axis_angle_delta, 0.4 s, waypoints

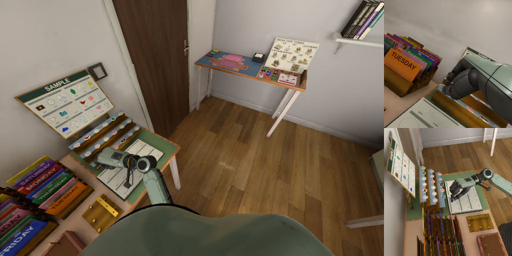R 606 150 103, 50 54 -68, 54 43 73, 0, tips 20 45 148, 22 68 150, 8 53 90, -14 48 80. Base. Camera 95 -45 722, 55 -38 -75, -57 -82 0

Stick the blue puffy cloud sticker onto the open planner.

position: -8.7 -1.2 -3.0; rotation: -0.67 0.67 -0.31 15.8; thumb: 0.0 -0.1 0.1; index: 0.0 0.0 0.0; middle: 0.0 0.0 0.0; ring: 0.0 0.0 0.0
base: 0.0 0.0 0.0
